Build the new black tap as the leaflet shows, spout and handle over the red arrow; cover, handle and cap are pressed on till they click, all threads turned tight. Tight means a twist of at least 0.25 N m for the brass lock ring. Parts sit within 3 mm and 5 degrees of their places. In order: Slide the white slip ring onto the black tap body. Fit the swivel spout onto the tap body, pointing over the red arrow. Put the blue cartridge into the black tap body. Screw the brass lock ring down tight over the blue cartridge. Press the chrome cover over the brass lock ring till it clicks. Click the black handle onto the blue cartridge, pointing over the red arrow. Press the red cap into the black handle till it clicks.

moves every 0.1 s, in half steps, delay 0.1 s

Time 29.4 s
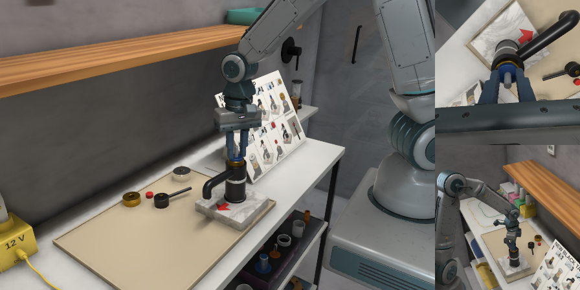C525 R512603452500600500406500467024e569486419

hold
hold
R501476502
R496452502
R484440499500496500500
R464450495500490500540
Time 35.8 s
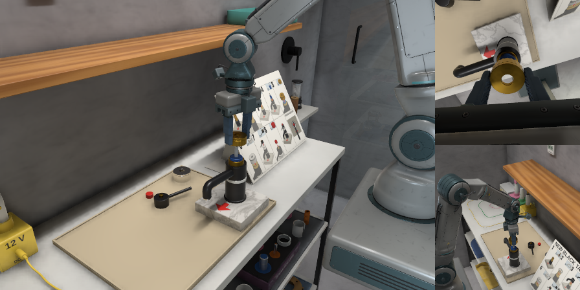C525 R512592452500600500577500564048e582483434

R500540500
R498540501
R500534500
R500526500
R502518499
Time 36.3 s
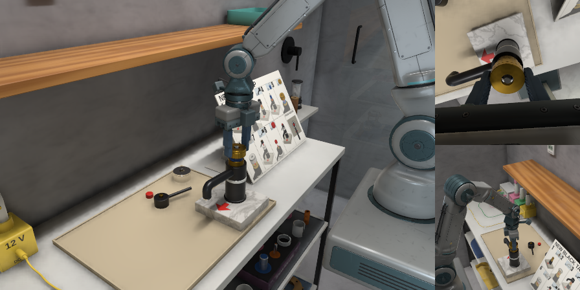C525 R512602452500600500577500564048e577485437

R500514500
R500508500
R500506500
hold
hold
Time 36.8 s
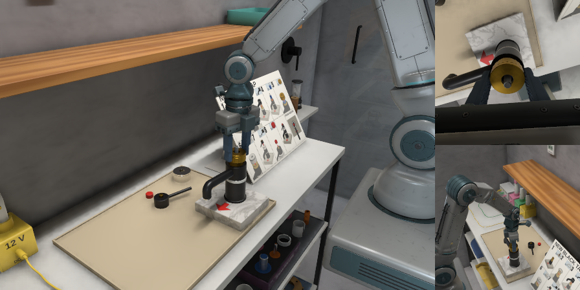C525 R512604452500600500577500564048e576485438

R500500500
R500496500
R501494502
hold
R501500502
R500504500
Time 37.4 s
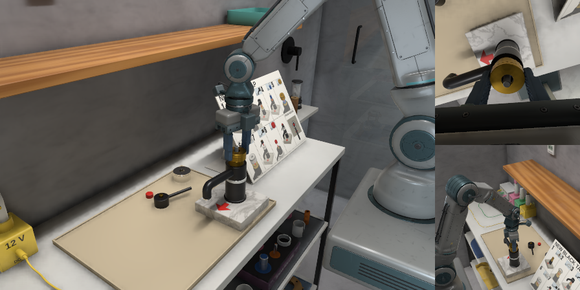C525 R512603453500600500577500563048e577485438

R500506500
R500504500
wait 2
R502500499
hold
R500500500
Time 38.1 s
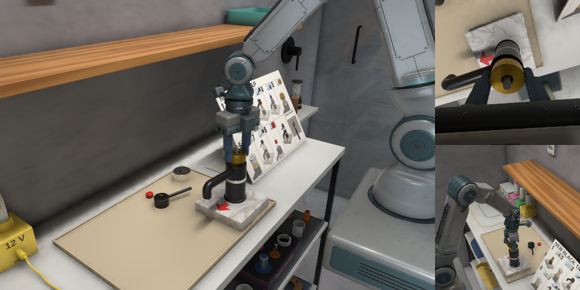C525 R512604452500600500577500564048e576486438

R500502500
R500504500
R500504500500520500500
R502502499500558500500
R500502500500594500500
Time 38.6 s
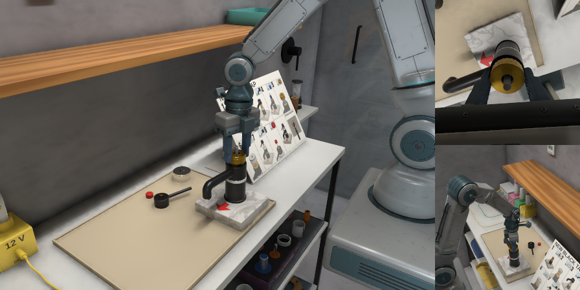C525 R512605452500600500586500550048e575486438

R500502500500614500500
R500502500500622500500
R500502500498624501500e490500474
R500502500498626501500
R500502500500626500500
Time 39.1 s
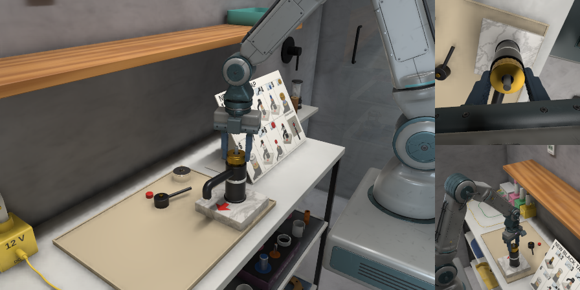C525 R512605452500600500588500452048e573486432

R500502500500624500500
R501502502500624500500
R501502502500624500500
R501502502500626500500
R503502501500626500500
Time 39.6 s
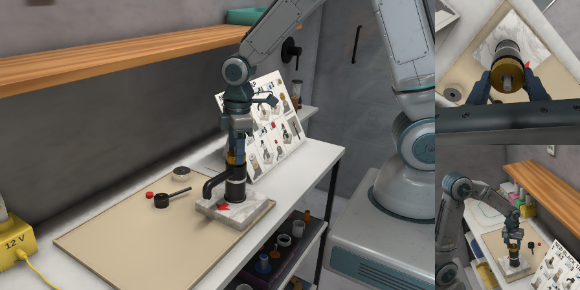C525 R512605453500600500501500400048e571486428

R503502501500624500500
R503502501500624500500
R503500501500624500500
R503500501500626500500
R503500501501626502500
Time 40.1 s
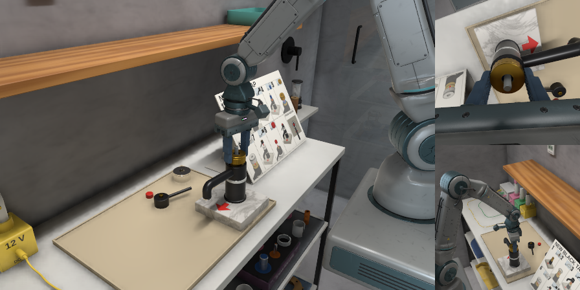C525 R512605453500600500413500451048e569486423

R503500501501624502500e487504473
R503500501500624500500
R503500501498624501500
R503500501501626502500
R503500501501614502500
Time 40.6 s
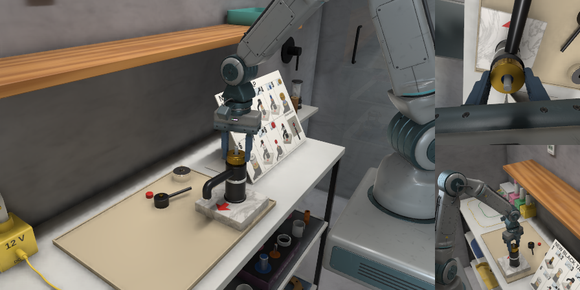C525 R512605453500600500415500553048e566487416

R503500501500594500500
R503500501500562500512
R501500502501530502500
R501500502
R500500500500500500500
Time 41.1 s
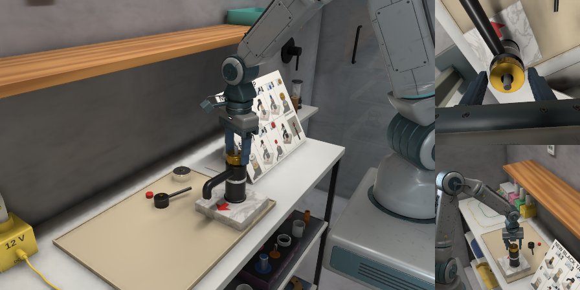C525 R512605453499600500450500586060e565488413

R500500500500472500500
R500500500500426500500
R500500500500388500500
R500500500500372500500
R498500501502370499500
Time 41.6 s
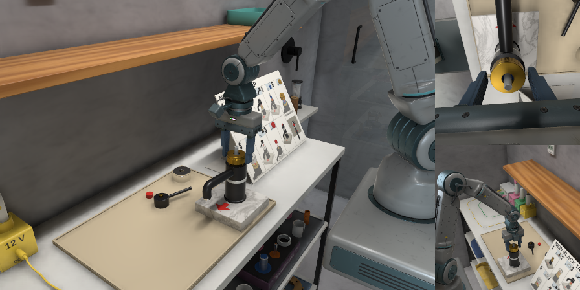C525 R512605453500600500408500538060e567487418

R498500501502370499500
R497500499500372500500
R499500498500372500500
R500500500500372500500
R500500500500370500500
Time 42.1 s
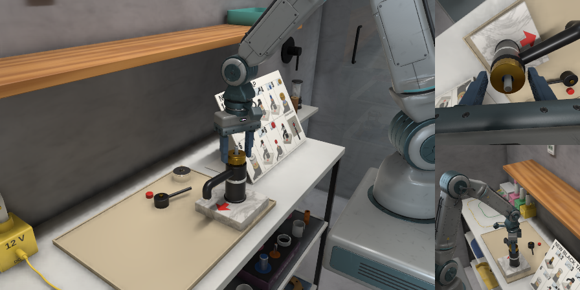C525 R512605453499600500424500434060e570486424

R500500500500370500500e505500515
R499500498502370499500
R501500497502372499500
R501500497500372500500
R503500501500372500500
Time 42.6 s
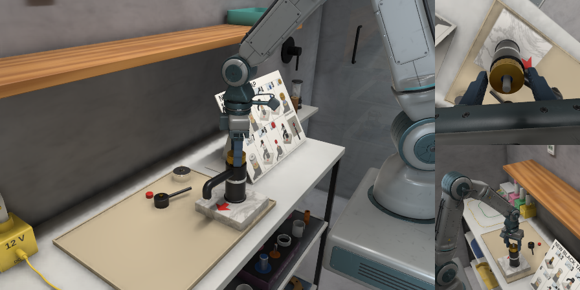C525 R512605452500600500525500403060e571486429

R500500500500370500500
R500498500502370499500
R500500500502370499500
R502500499500372500500
R502500499500372500500
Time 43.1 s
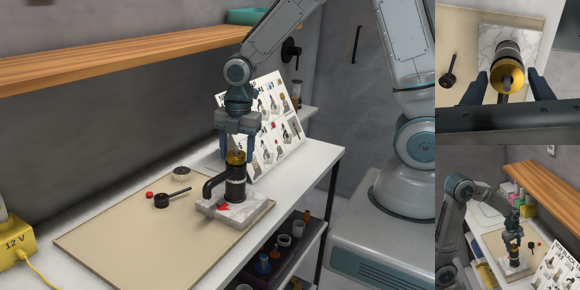C525 R512605452500600500598500480060e574486434

R501500502500384500500
R500500500500404500500
R500500500500436500477
R500500500500468500500
hold
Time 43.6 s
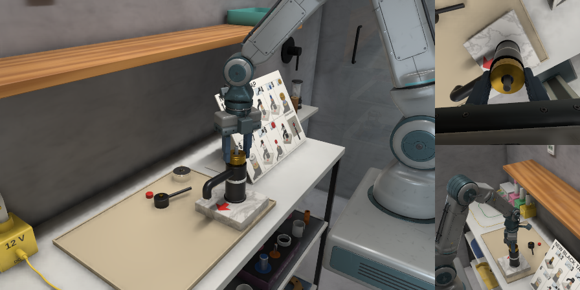C525 R512605452500600500588500548048e575486438

hold
hold
hold
R502500499500540500500
R502500499500580500500
R502500499500610500500
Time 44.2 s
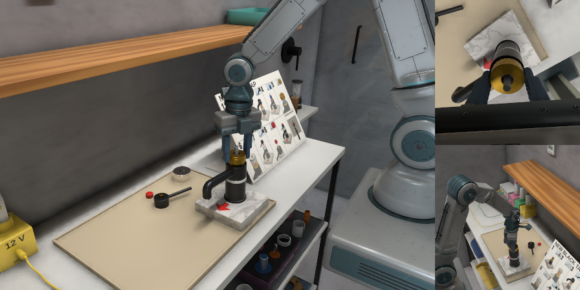C525 R512605452500600500597500526048e575486437

R502500499500620500500
R500500500500626500500
R500500500500626500500
R500500500498626501500e490500474
R500500500498624501500
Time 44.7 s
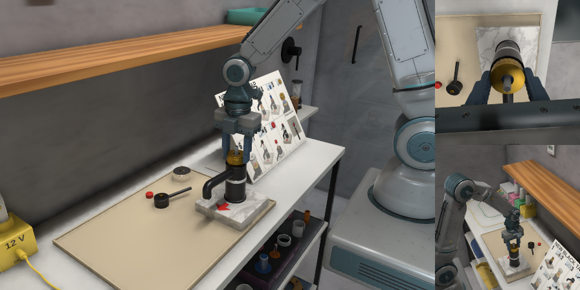C525 R512605452500600500570500429048e572486431

R500500500500624500500
R501500502500624500500
R501500502498626501500
R501500502500626500500
R501500502500624500500
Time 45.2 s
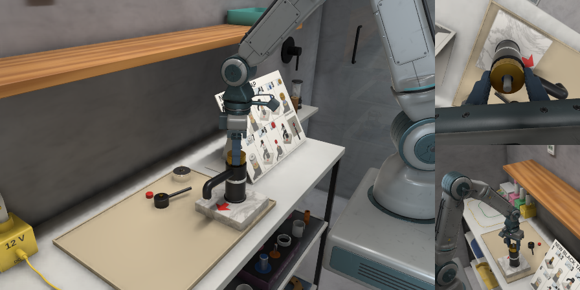C525 R512605453500600500471500404048e570486426

R501500502501624502500
R501500502501624502500
R501500502501624502500
R503500501501624502500
R503500501501624502500
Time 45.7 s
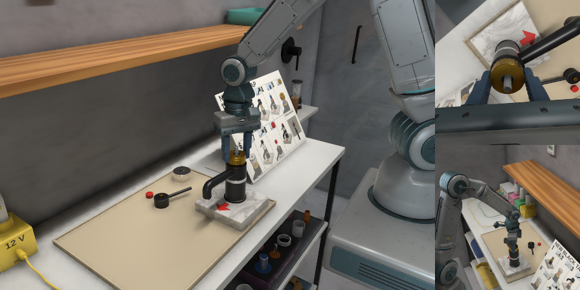C525 R512605453500600500402500478048e568486421

R503500501501626502500
R503500501501624502500
R503500501501624502500e487506468
R503500501501620502500
R503500501501604502500
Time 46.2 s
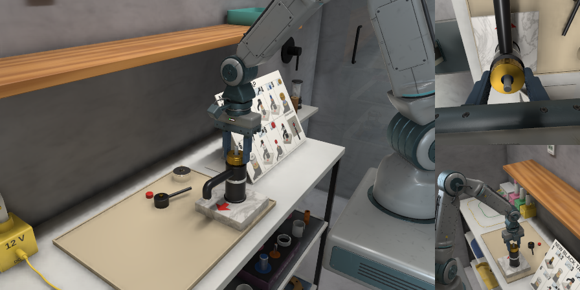C525 R512605452500600499434501575048e565488414

R503500501501580502512
R503500501501546502500
R501500502
hold
R500500500500492500500
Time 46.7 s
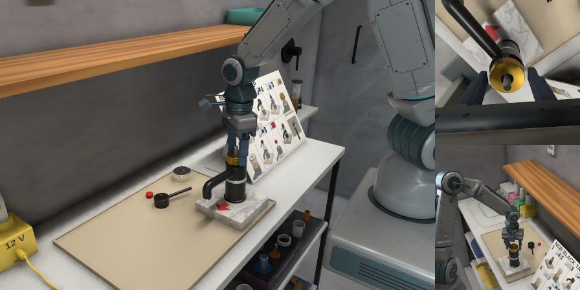C525 R512605453499600500466500594060e564488412

R500500500500452500500
R500500500502410499500
R498500501502384499500
R500500500500378500500
R500498500500376500500
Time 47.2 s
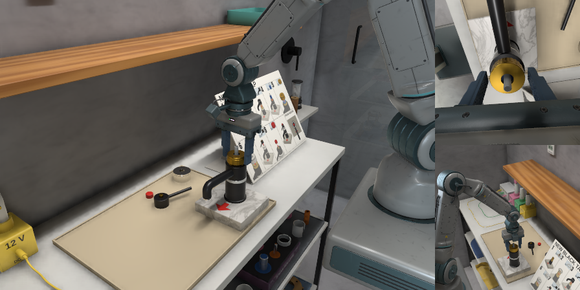C525 R512605453500600500413500549060e566487417

R500500500500376500500
R499500498500378500500
R497500499500378500500
R498498501500378500500
R500500500500378500500
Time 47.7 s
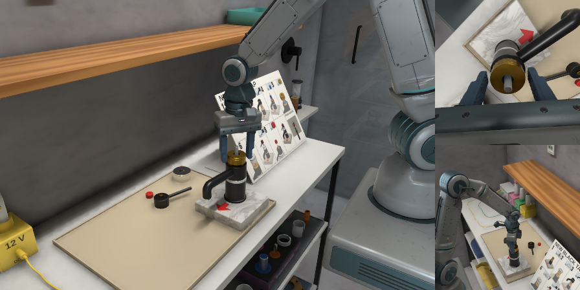C525 R512605453499600500415499448060e569486423

R500500500502378499500
R502500499502378499500
R501500497502378499500
R501500497499378498500e504500514
R500500500499378498500
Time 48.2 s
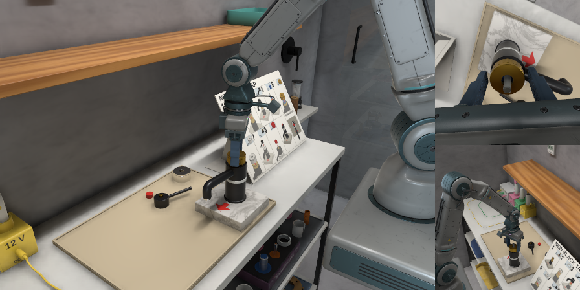C525 R512605452500600500503500400060e571486428

R500500500500376500500
R500500500500376500500
R502500499500378500500
R500500500500378500500
R500500500500378500500
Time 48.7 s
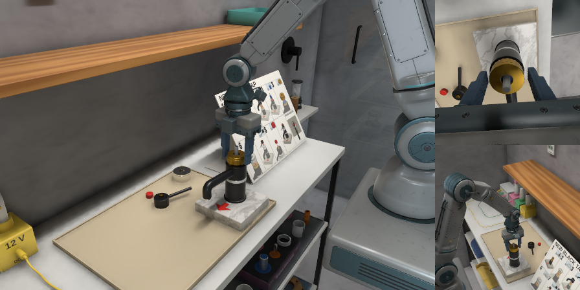C525 R512605452500600500588500453060e573486433

R501500502500378500500
R502500499500382500500
R502500499500398500500
R500500500500422500477
R500500500500456500500
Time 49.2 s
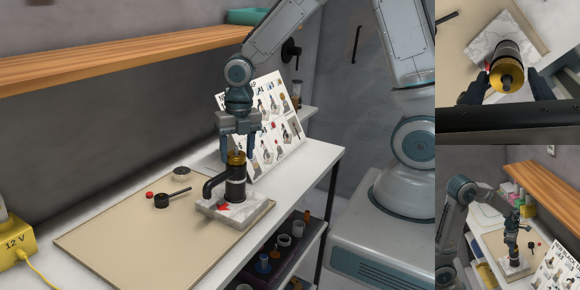C525 R512605452500600500591500542051e575486438

R500500500500482500500
hold
hold
hold
R500500500500540500500
R500500500500582500500
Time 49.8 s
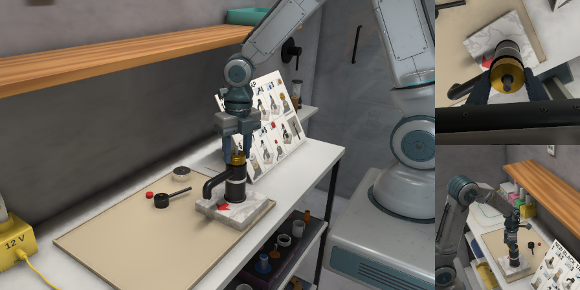C525 R512605452500600500588500548048e575486438

R500500500500612500500
R500500500500620500500
R501500502500622500500
R501500502501624502500
R501500502501624502500e492498473
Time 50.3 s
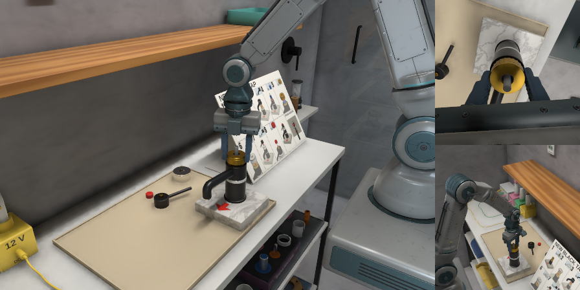C525 R512605452500600500589500455048e573486433

R501500502501626502500
R501500502501624502500
R503500501500624500500
R503500501500624500500
R503500501500626500500
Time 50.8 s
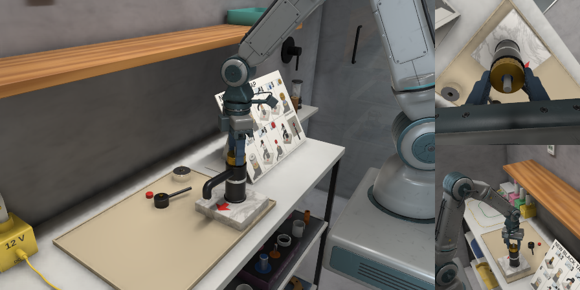C525 R512605453500600500504500400048e570486428

R503500501500626500500
R503500501500624500500
R503500501500624500500
R503500501500624500500
R503500501500624500500
